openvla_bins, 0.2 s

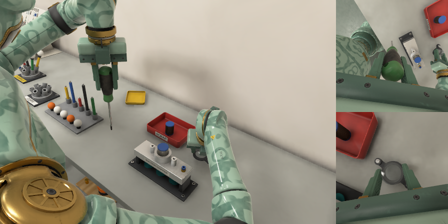R 113 128 810, -1 46 89, 100 9 -4, 44. L -164 -74 644, -5 82 57, 98 -7 18, 33. Base. Camera 614, 5 -82 -57

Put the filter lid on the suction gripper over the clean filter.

128 120 123 128 128 128 84 128 128 128 128 128 128 1 128 128 128
